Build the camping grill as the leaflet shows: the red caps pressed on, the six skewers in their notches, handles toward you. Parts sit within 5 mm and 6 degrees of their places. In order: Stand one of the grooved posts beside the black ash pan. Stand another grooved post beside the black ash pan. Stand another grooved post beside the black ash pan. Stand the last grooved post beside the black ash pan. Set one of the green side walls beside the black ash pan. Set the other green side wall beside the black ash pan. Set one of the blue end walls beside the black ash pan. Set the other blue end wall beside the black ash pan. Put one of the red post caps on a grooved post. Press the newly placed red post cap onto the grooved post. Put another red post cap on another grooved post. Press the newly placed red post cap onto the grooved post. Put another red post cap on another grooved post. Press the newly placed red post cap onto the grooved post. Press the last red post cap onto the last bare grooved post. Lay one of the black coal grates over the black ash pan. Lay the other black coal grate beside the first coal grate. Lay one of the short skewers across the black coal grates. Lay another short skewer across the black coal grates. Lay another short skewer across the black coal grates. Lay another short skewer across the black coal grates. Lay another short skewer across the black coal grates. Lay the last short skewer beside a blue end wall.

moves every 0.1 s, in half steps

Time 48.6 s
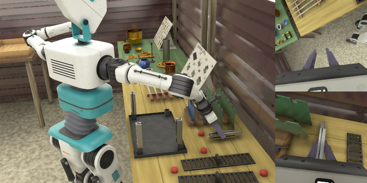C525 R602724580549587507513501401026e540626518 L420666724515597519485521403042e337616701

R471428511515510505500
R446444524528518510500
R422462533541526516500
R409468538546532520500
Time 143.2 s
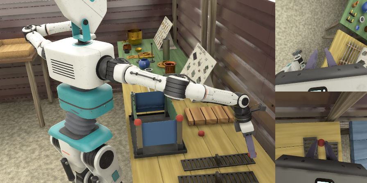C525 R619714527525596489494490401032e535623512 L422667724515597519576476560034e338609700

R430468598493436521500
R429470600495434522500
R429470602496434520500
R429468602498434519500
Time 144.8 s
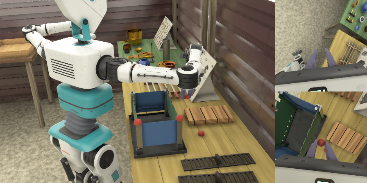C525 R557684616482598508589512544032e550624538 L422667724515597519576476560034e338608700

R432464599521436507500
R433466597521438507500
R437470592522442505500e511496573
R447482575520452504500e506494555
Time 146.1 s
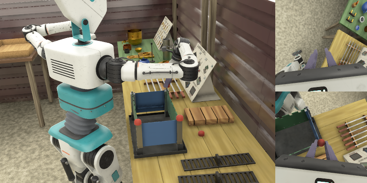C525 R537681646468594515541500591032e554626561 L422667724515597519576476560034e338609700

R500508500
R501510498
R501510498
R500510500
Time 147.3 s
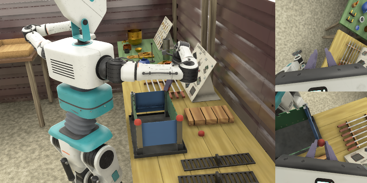C525 R537686645468594515541499591032e554628560 L422667724515597519576476560034e338609700

hold
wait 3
R500500500500500500514
R501500498
hold
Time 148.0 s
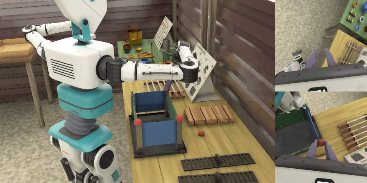C525 R537686645468594515541499591040e554628560 L422667724515597519576476560034e338609700

hold
hold
R492484503
R482464507498500499460
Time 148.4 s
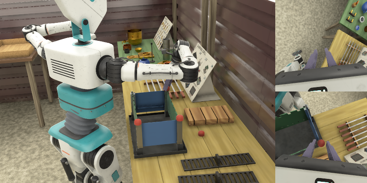C525 R535684646468594515541499591046e554628560 L422667724515597519576476560034e338609700

R484468506498500499460
R493488501500500500460
hold
R500502500500500500466
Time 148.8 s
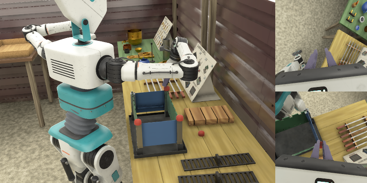C525 R534681646469594515541499591003e554626562 L422667724515597519576476560034e338609700

hold
hold
hold
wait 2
R500502500
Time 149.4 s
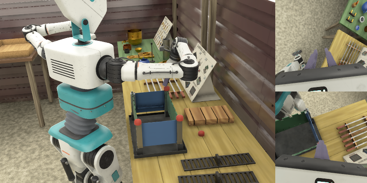C525 R534681646469594515541499591000e554626562 L422667724515597519576476560034e338609700

R500506500
R500510500
R500514500
R501518498
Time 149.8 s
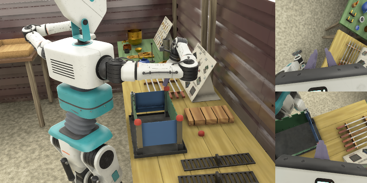C525 R534681646469594515541499591000e554626562 L422667724516597519576476560034e338609700

R501522498
R501526498
R501530498497500501500
R501534498
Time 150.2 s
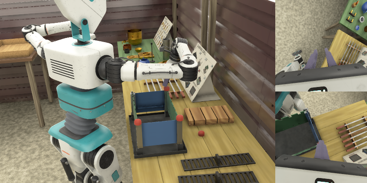C525 R534681647469594516541499591000e554627562 L422667724516597519576476560034e338609700

R501540498
R501544498
R502548496
R503504499497500501500
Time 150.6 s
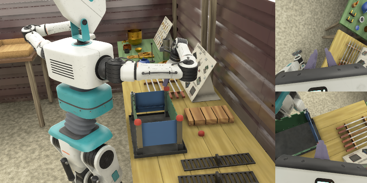C525 R534681647468593516542498591000e554627562 L422667724516597519576476560034e338609700

hold
hold
hold
L500500500
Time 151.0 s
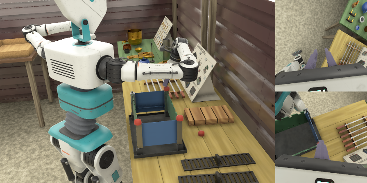C525 R534681647468594515542499591000e554627562 L422667724515597519576476560034e338609700

hold
R500494496498502499540
R504476491496506500540
R511470485491518500540
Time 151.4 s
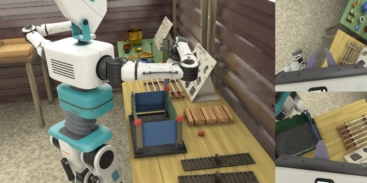C525 R534679646468594515544501590000e554626562 L422667724515597519576476560034e338609700

R521492472487536501540
R533518460482552501531
R538530453478560501500
R540532450478564501500
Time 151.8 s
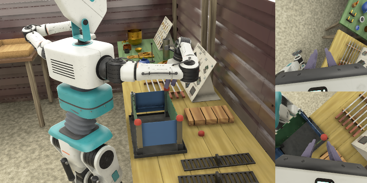C525 R541681638473595513573512568050e554625555 L422667724515597519576476560034e338609700

R540532450478564499500
R542530449479564497500
R542528449481566498500
R541526448481566498500
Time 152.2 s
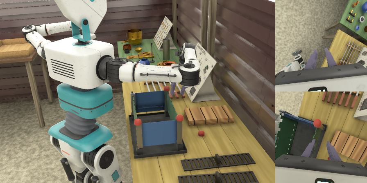C525 R549687628478597510594518528050e552626546 L422667724515597519576476560034e338609700

R541524446483566499500e491492461
R543524447484568497500
R542524449485568495500
R542528451486566496500
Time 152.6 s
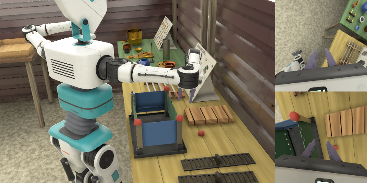C525 R559693614485599507593517468050e550625537 L422667724515597519576476560034e338609700

R542530451487566494500
R539534452487568494500
R536538453490568493500
R537542455490568493500
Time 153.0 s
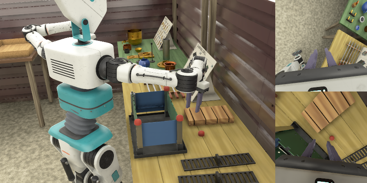C525 R567700605491599504570510429050e548626531 L422667724515597519576476560034e338609700

R537544457492566494500
R534546458492564492500
R530550463495558491500
R523552473496544494500
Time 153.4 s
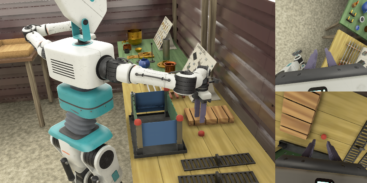C525 R575711594498600501522502402050e546627527 L422667724515597519576476560034e338609700

R513552486499524497500
R503542497501508498500
R501520498
R500504500
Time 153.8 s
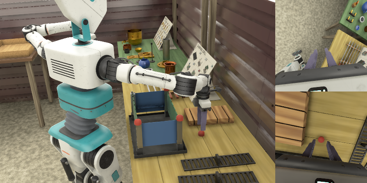C525 R577720592499600501511501401050e546629528 L422667724515597519576476560034e338609700

R498500499498500499500
hold
R500500500500500500500
R502510501
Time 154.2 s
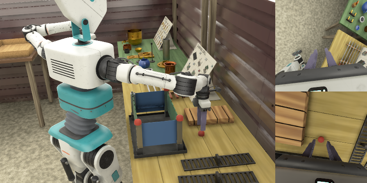C525 R577720592500600500511500401050e546629528 L422667724515597519576476560034e338609700

R502532501
R501548503
R501550503
R500538500e504504511
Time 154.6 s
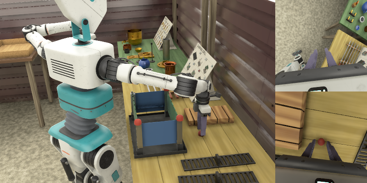C525 R577729593499600500511500401050e547631531 L422667724515597519576476560034e338609700

R500518500
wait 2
R500500500500500500460
R500500500500500500460
R500500500500500500460
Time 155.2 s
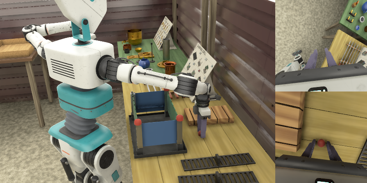C525 R577731593500600500511501401050e548631532 L422667724515597519576476560034e338609700

hold
hold
R500500500500500500467
hold
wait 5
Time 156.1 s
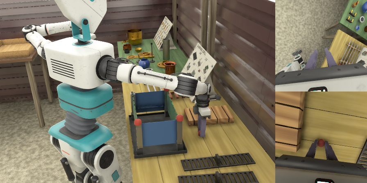C525 R577731593500600500511500401033e548631532 L422667724515597519576476560034e338609700

R497470501
R494436504
R478414510
R461404520
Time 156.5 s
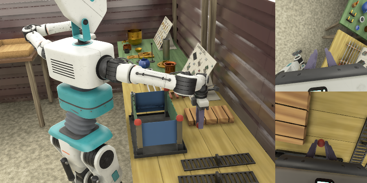C525 R574716594500600501511501401033e546628528 L422667724515597519576476560034e338609700

R448398529
R437398533
R432402535
R427408537
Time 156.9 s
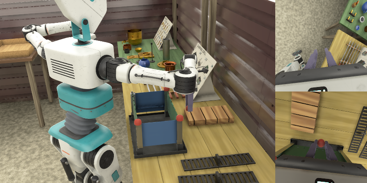C525 R560694602500600501511501401033e546625527 L422667724515597519576476560034e338609700

R416420546
R407436551e523486547
R398456553e523484561 Le501496498
R392474557
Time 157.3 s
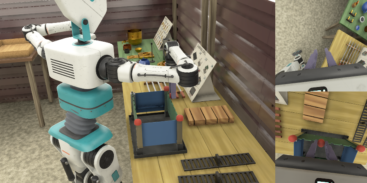C525 R539682613500600500511500401033e550622537 L422667724515597519576476560034e338608700

R391488559
R389494558
R387496557
R389492558
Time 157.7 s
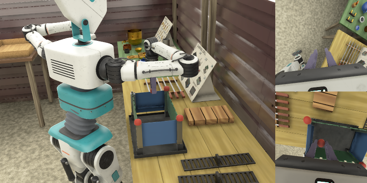C525 R514680626500600500511500401033e554621560 L422667724515597519576476560034e338608700

R391484559e491482625
R393480558e478476624 Le499504502
R405488552e471484610
R420502541e470494587
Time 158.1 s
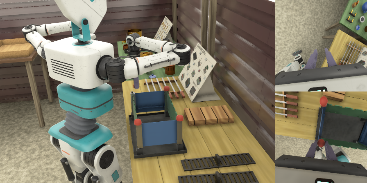C525 R491677638500600500511500401033e550617588 L422667724515597519576476560034e338609700

R452520525
R480534511
R494524504
R500508500
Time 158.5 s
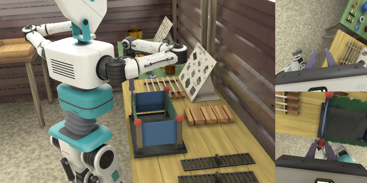C525 R487682640499600500511500401033e547619595 L422667724515597519576476560034e338609700

hold
hold
hold
R500504500500502500500
R500510500
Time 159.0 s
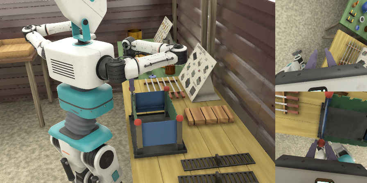C525 R487683640499600500510501400033e547619595 L422667724515597519576476560034e338609700

R500512500
R500510500
R500510500
R500512500
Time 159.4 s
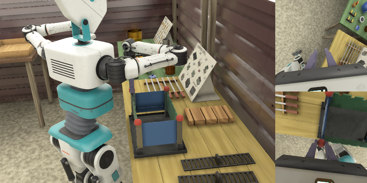C525 R487685640499600501510501400033e547621595 L422667724515597519576476560034e338609700

R500512500
R502510501
R502510501
R500512500
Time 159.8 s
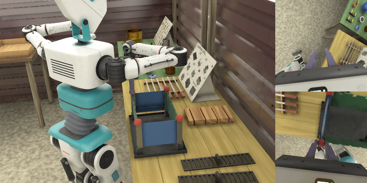C525 R487687641499600501510501400033e547622595 L422667724515597519576476560034e338609700

R500500500
hold
hold
R500498500
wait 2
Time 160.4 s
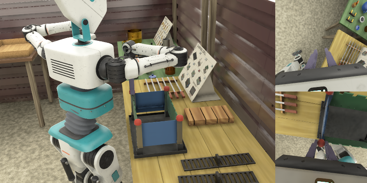C525 R487687640499600500510500400033e547622595 L422667724515597519576476560034e338609700

R500498500500500500513
hold
hold
hold
R500498500
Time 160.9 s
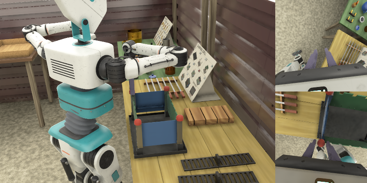C525 R487687640499600500510500400046e547622595 L422667724515597519576476560034e338609700

R503476499
R503450497500496500488
R518448488501484498500
R537460477500470500500
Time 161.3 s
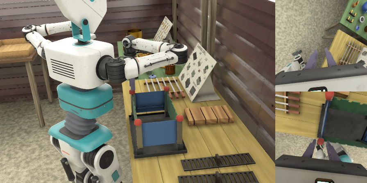C525 R489679639500600501515501401046e548618593 L422667724515597519576476560034e338609700

R557476464500452500500
R573490454500438500500
R579494450500434500500
R579496450498432499500
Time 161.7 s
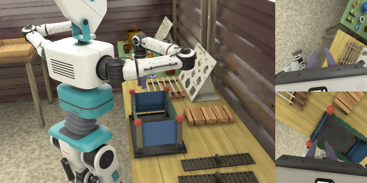C525 R504675630499600501555502417034e553619573 L422667724516597519576476560034e338609700

R579496450498430499500
R579496450501430498500
R581496451501430498500
R581496451498430499500
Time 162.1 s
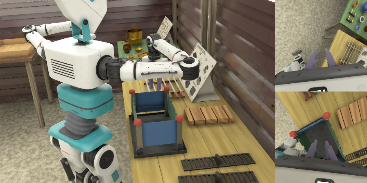C525 R522674618499600501590501456034e553622551 L422667724516597519576476560034e338609700

R579496450498430499500
R579494450501430498500
R581494451501430498500
R581496451498430499500
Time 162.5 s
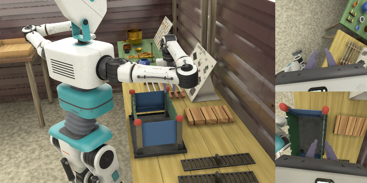C525 R537673608499600501600501501034e549622534 L422667724516597519576476560034e338609700

R576496453498434499500
R570496457499438497500
R555498465501452498500
R538498478500466500500
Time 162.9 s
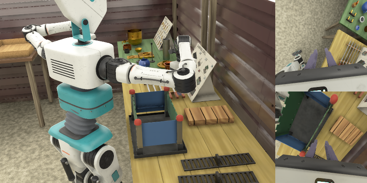C525 R555672597499600500586501550034e545622525 L422667724515597519576476560034e338609700

R521498487498482499500
R506500496499494497500
R500500500
hold
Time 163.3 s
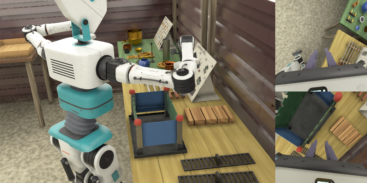C525 R557672596500600500582500558034e544622524 L422667724515597519576476560034e338609700

hold
B500500495
B500500483
B500500469
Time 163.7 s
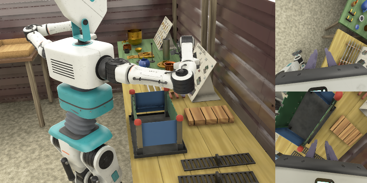C525 R557672593500600500583500556034e543622522 L425667724516597518577476559034e340609702

R501500498 L503500499 B500500457
R501500498 B500500446
R501500498 B500500437
B500500432
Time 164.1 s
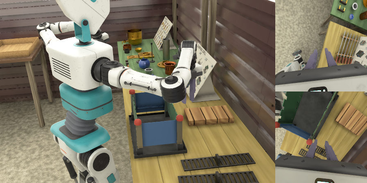C525 R556672571500600500591500542034e530622503 L447667722519597516586476545034e359609714

L503500499 B500500429
B500500428
R498500499 B500500430
B500500436
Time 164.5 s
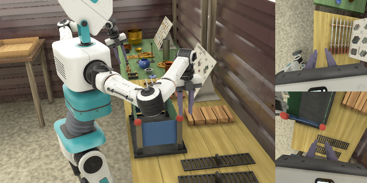C525 R549672545500600500597500523034e507622481 L472667715521597512593476528034e389608725

R500500500 B500500443
L499500502 B500500453
B500500465
L497500501 B500500478
